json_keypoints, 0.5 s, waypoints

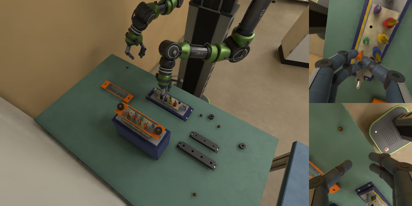R 297 -242 127, 0 0 -100, -86 51 0, 30, tips 0 -24 146, 12 23 147, -12 23 147. L 387 15 80, -13 2 -99, 97 20 -12, 0, tips 0 8 145, 12 -12 148, -12 -3 144. Base. Camera 825 255 763, -43 -31 -85, -56 83 -2
{"right": {"points": [297.0, -242.0, 246.8, 318.5, -254.4, 126.8, 275.7, -229.1, 126.8], "thumb": [0.0, -23.8, 145.5], "index": [11.5, 22.9, 147.0], "middle": [-11.5, 23.2, 146.9]}, "left": {"points": [402.0, 12.3, 198.8, 396.6, 16.7, 78.6, 377.2, 12.6, 81.0], "thumb": [0.0, 8.4, 145.2], "index": [11.5, -12.4, 147.6], "middle": [-11.5, -2.9, 144.1]}, "base": [0.0, 0.0, 0.000]}

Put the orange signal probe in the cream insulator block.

{"right": {"points": [297.0, -242.2, 246.7, 318.7, -254.8, 126.7, 275.4, -229.2, 126.7], "thumb": [0.0, -24.5, 145.4], "index": [11.5, 22.7, 147.0], "middle": [-11.5, 24.0, 146.8]}, "left": {"points": [410.7, 10.9, 195.0, 400.0, 16.3, 75.2, 380.7, 12.2, 78.4], "thumb": [0.0, 0.6, 141.8], "index": [11.5, -1.1, 143.3], "middle": [-11.5, -2.6, 144.3]}}
